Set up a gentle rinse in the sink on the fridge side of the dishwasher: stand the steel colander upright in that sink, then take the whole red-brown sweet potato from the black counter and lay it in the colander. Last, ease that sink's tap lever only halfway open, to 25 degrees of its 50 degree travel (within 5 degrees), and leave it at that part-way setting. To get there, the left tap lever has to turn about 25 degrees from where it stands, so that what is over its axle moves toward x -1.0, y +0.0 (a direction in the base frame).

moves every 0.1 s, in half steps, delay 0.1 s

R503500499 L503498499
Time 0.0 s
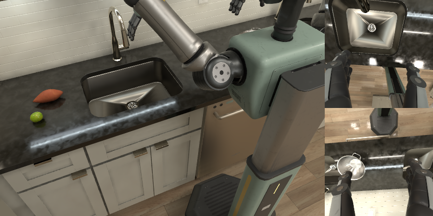C545 R591628538500600500409500459126t500425645i523574647m500574647r477574647e664561520 L477652531500600500591500541126t500576645i523426647m500426647r477426647e480578456

R511506505499502502500t500503500i500496500m500496500r500496500e510504502 L491502487502488501500t500496500i500504500m500504500r500504500e496498489
R524516515499502506500t500507500i500493500m500493500r500493500e532508501 L473506472505466502500t500493500i500508500m500508500r500507500e490496465
R539526526499504508500t500510500i500490500m500490500r500490500e552516501 L456510456510446502500t500490500i500510500m500510500r500510500e485492441
R549536533498506510500t500511500i500490500m500490500r500490500e563530511 L444514444512434503500t500489500i500510500m500510500r500511500e479498429
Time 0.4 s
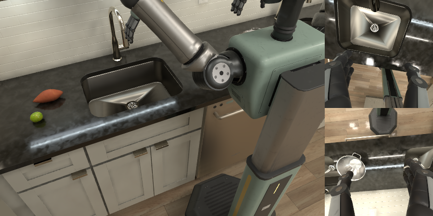C545 R594631541498600499408498460121t500429645i523568647m500568647r477568647e668562520 L473653527499600503583499556121t500571645i523432647m500432647r477431647e479577452

R555542538498506514500t500509500i500490500m500490500r500490500e572544521 L436516438512426503500t500490500i500510500m500510500r500511500e476506426
R555544542498508514500t500507500i500489500m500489500r500489500 L434518442514424502500t500492500i500504500m500504500r500504500e476514428
R556544545497508512500t500506499i500489499m500489499r500489499 L434518442515422500500i500504500m500504500r500504500e478516427
R557544543497506512500t500506499i500489499m500489499r500489499 L432518441515422500500t500502500e485516430
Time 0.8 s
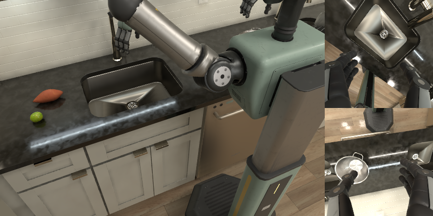C545 R605640550488599497407488466098t500439646i523556647m500556647r477556647e683571523 L458657515494599511540492591101t500560646i523441647m500441647r477442647e474578434

R556544541499506513500t500507500i500489500m500489500r500489500 L433516439516424498500t500492502i500507501m500507501r500508501e486520433
R556544541499508513500t500508499i500489500m500489500r500489500 L435516440516426498500t500502500i500502500m500502500r500501500e489522436
R554542540499508513500t500509499i500489500m500489500r500489500 L435516440516426498500t500497499e488528440
R556544541497508512500t500510500i500495500m500495500r500495500 L433518439519424497500t500494500i500503500m500503500r500503500e489532440
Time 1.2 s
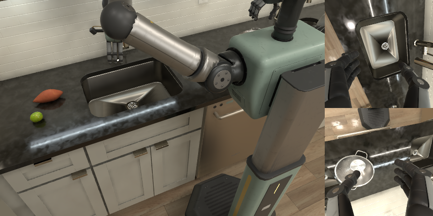C545 R617650559478597496407477471078t500447645i523543646m500543646r477543646e698584525 L443661502487598518483480597095t500558646i523446647m500446647r477446647e470583418

R556544541497508512500t500510500i500495500m500495500r500495500e548574511 L434518442520424496500t500483500i500508500m500508500r500509500e493532442
R558544541499508513500t500510500 L432518441520424494500t500500499i500499500m500499500r500499500e492538444
R555544542499506513500t500505500i500499500m500499500r500499500 L434516442522426495500e497534448
R554542540497506512500t500506500i500495500m500495500r500495500e531562499 L434516442522426495500e498536451
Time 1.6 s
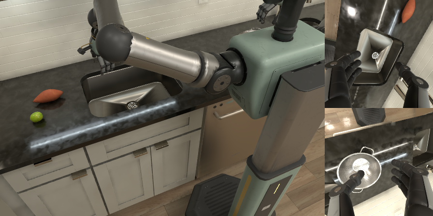C545 R630661570466594495409466477061t500458645i523537646m500537646r477537646e711603526 L425666488478595524428468562088t500552646i523447647m500447647r477447647e468593401

R557544539497508512500t500501500i500499500m500499500r500499500e529568500 L433516439522426495500t500505499
R556544541499508513500t500504500e526564496 L434518442525426494500
R556544541497508512500t500509499i500496500m500496500r500496500 L431518443526426492500
R554544540497508512500t500517497i500492499m500492499r500492499 L431516445526428492500
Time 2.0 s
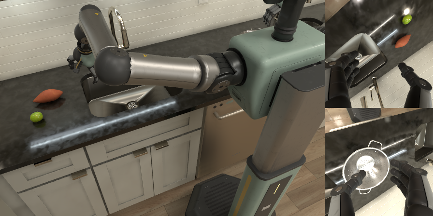C545 R642671579457590494411457483056t500461645i523535646m500535646r477535646e717617525 L410670475469591527406466507095t500557645i523445647m500445647r477444647e467604391

R554546542499506513500t500501500i500501500m500501500r500501500 L425516451527428493500
R554544542499506513500 L422516463529430493500
R556544541497508512500 L416512482532430492500
R554544540497508512500 L414506505532430492500
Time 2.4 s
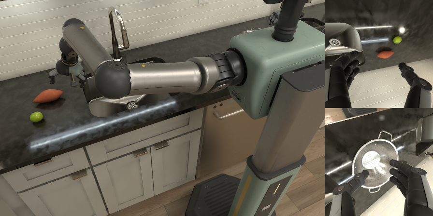C545 R654681588448585494416448489053t500464645i523535646m500535646r477535646e719623524 L392673467460587529416478450095t500557645i523445647m500445647r477444647e466611388

R543536532500506511500 L431504517525444494500
R528524521499504506500 L453502521520460496500
R518514513501504503500 L471496520514472498500
R518510508501502503500e498508505 L479496517512476499500e485522528
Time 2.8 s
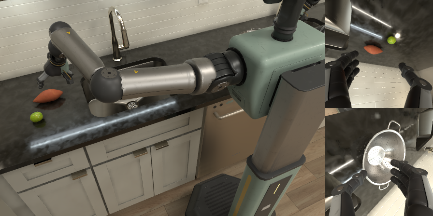C545 R660687594443582495418443492055t500463645i523536646m500536646r477536646e719625525 L381674471455585528435490424095t500557645i523445647m500445647r477444647e461619394

R518510508500502504500 L478498514512474497500e493492525
R517512510498502504500 L478496521514472498500e497464527
R516510509499502502500 L475494535519466497500e498446539
R512508508499502502500 L471494544524460495500e500434553
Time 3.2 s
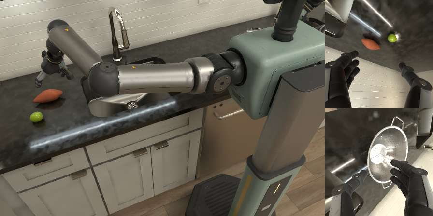C545 R663689596441581496420441494055t500463645i523536646m500536646r477536646e718626526 L375674476451583526453500412095t500557645i523445647m500445647r477444647e459618400

R510506507501502503500 L469496550527456494500e501438566
R505502502 L465492559531448494500e498454582
L458490569536440494500
L456490573538438493500
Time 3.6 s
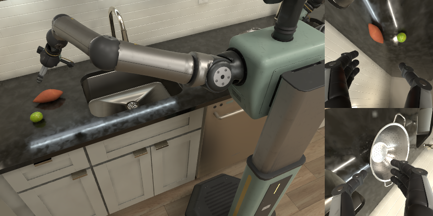C545 R665690598440580496420440494055t500463645i523536646m500536646r477536646e718626526 L367672489445580524489522403095t500557645i523445647m500445647r477444647e459606415

L462494566537444495500
L471494550529458498500
R502498496 L482494529518472499500
L493494510509488500500
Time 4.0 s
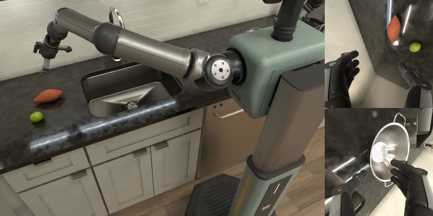C545 R665691598440580496420440494055t500463645i523536646m500536646r477536646e718626526 L359672502439577521525544413095t500557645i523445647m500445647r477444647e458606434

hold
L500498496502500501500
hold
hold
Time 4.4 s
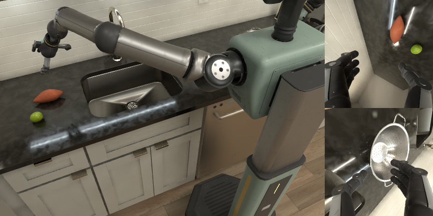C545 R665690598440580497420440494055t500463645i523536646m500536646r477536646e718626526 L359671503439576522528546416095t500557645i523445647m500445647r477444647e458606437

hold
L502496496
L502494495
hold
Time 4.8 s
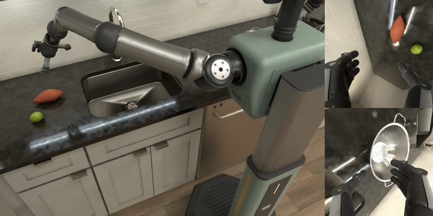C545 R665691598440580496420440494055t500463645i523536646m500536646r477536646e718626526 L359671503439576522527546416095t500557645i523445647m500445647r477444647e458606437

hold
L502500496
hold
R497516497t500503500i500497500m500497500r500497500 L509498489
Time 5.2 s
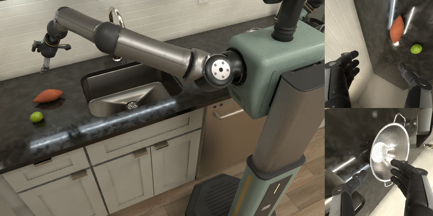C545 R665690598440580496420440494055t500463645i523536646m500536646r477536646e718626526 L359671503439576521527546416095t500557645i523445647m500445647r477444647e458606436

R491546496t500505500i500495500m500495500r500495500 L525496474
R485568493e498522505 L539494463
R482578492500500500500t500503500i500499500m500499500r500499500e496530509 L546492457
R481576494t500510498i500495499m500495499r500495499 L546494455
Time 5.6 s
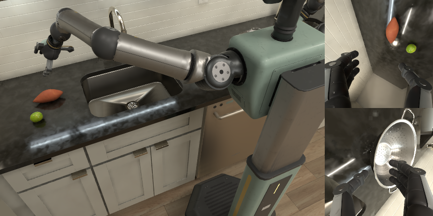C545 R662702597440580496420440494048t500466645i523532647m500532647r477532647e718629526 L364670497439576522527546416095t500557645i523445647m500445647r477444647e458606427

R482564496t500503500i500497500m500497500r500497500 L545496459
R483550499t500505500i500494500m500494500r500494500 L545496459
R484542497t500503501 L543496458
R488526497t500504500i500496500m500496500r500496500 L543496458
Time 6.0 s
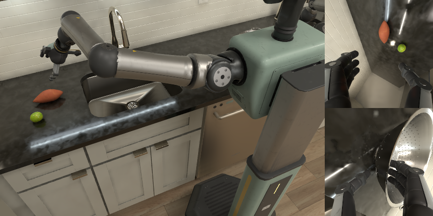C545 R658715597440580496420440495039t500471645i523528646m500528646r477528646e717632528 L374670488439576522527546416095t500557645i523445647m500445647r477444647e458610411

R497510497t500504500i500496500m500496500r500496500 L544496456500498500500
R501490498t500505500i500496500m500496500r500496500 L540494459
R502470496i500496500m500496500r500496500 L533494466
R501456498t500504500i500496500m500496500r500496500 L521498479
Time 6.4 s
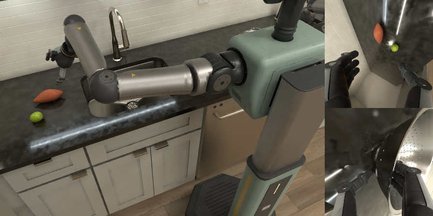C545 R657716597440580496420440495030t500476645i523523646m500523646r477523646e717633529 L383669480439576522527547416095t500557645i523445647m500445647r477444647e458625400

R500448500t500504500i500496500m500496500r500496500 L509500489
R501454498t500500501i500496500m500496500r500496500
R501464498t500499500i500496500m500496500r500496500
R501478498t500499499i500496500m500496500r500496500 L501498494500500500500
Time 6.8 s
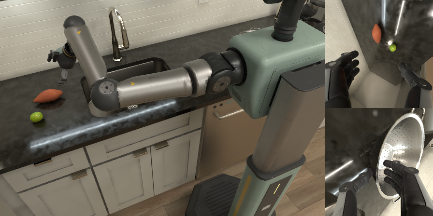C545 R657707597440580496420440495024t500477645i523519646m500519646r477519646e718632527 L385669479439576521528546416095t500557645i523445647m500445647r477444647e457633400

Rt500500499i500496500m500496500r500496500
Ri500496500m500496500r500496500
Rt500501500i500496500m500496500r500496500
Rt500500501i500496500m500496500r500496500
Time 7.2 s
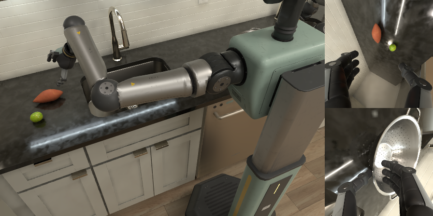C545 R657705597440580496420440495021t500476645i523514646m500514646r477514646e718631527 L385669479439576521528546416095t500557645i523445647m500445647r477444647e457633400

Rt500500501i500496500m500496500r500496500
Rt500500499i500496500m500496500r500496500
R502498496t500500499i500496500m500496500r500496500 L504500495
Ri500496500m500496500r500496500
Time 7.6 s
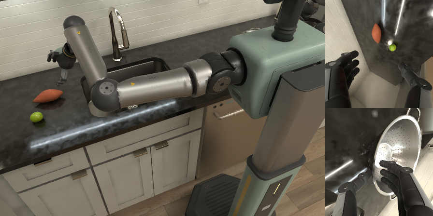C545 R657705597440580496420440495016t500476645i523509646m500509646r477509646e718631527 L385669479439576521528546416095t500557645i523445647m500445647r477444647e457634400

Ri500495500m500495500r500495500
Rt500501500i500499500m500499500r500499500
R501498498t500509497i500497498m500497498r500497498
Rt500518494i500493496m500493496r500493496
Rt500526489i500488494m500488494r500488494
